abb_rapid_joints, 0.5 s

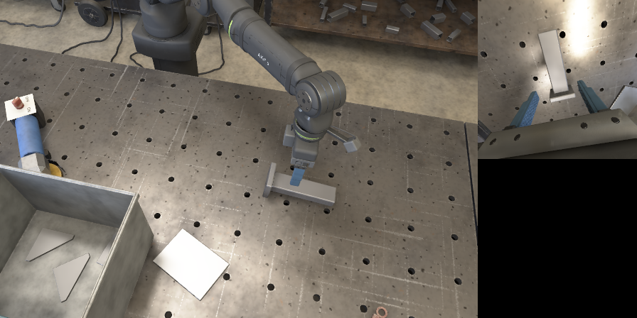R joints -44 69 15 -5 96 131, 594 533 990, 6 -6 -100, 100 4 6, 78. Camera 1091 512 1736, -54 -12 -83, -23 97 0
MoveAbsJ [-44.2,69.1,14.6,-4.7,96.1,131.3], vmax, fine, tool0;
g_MoveTo 78.0;

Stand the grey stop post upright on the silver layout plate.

MoveAbsJ [-44.4,70.7,12.3,-5.0,96.5,134.0], vmax, fine, tool0;
